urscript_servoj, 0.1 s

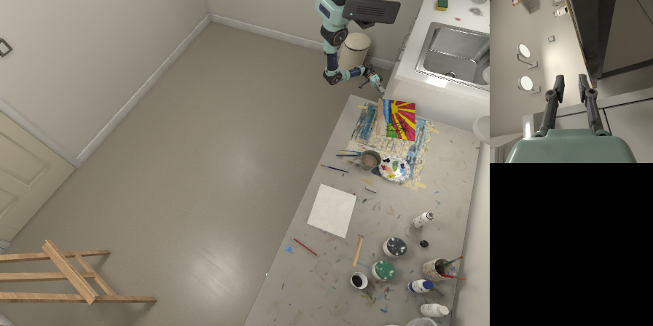R joints -91 6 76 -90 -102 26, 220 330 34, 98 -17 3, 9 31 -95, 25. Torso joints 150. Base. Camera 1096 -912 1451, -47 13 -87, 38 92 -7
servoj([-1.5956, 0.1050, 1.3345, -1.5793, -1.7723, 0.4531])
rq_move(188)
set_torso([0.150])
set_base([0.000, 0.000, 0.0000])

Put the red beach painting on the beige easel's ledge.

servoj([-1.6074, 0.0972, 1.2519, -1.6669, -1.7170, 0.3078])
